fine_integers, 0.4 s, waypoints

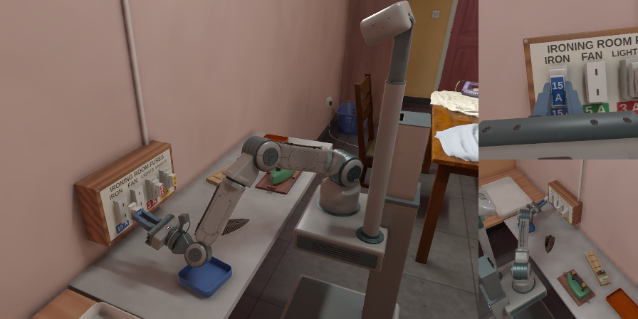R 571 525 194, 94 0 35, 0 -100 -1, 19. Base. Camera -116 1206 816, 40 -81 -43, -90 -43 -2
57123,52501,19431,-17890,90,-25750,1883,0,0,0

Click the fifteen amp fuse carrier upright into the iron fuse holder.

57439,52365,19450,-18051,86,-25780,0,-1,0,1
